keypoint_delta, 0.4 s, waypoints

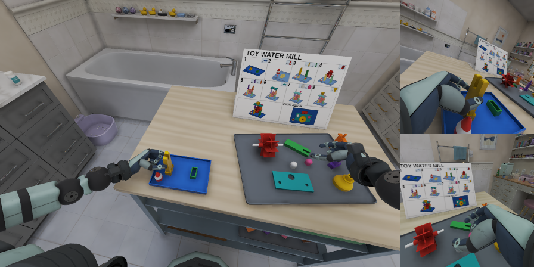R 352 397 290, -47 67 57, 78 1 62, 27, tips 12 12 104, 13 67 106, 6 36 62, -9 34 55. L -121 492 308, 95 30 -10, -13 7 -99, 14, tips 23 -22 104, 14 -59 105, 5 -38 52, -9 -36 47. Base. Head 12 48. Camera 549, 0 74 67, 100 0 0

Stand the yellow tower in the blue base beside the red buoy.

R499500502504501502497501496t500500500m500500500r500500500 L500489501501502511498505485t494465483i505535482m500500500r500500500 B500500500
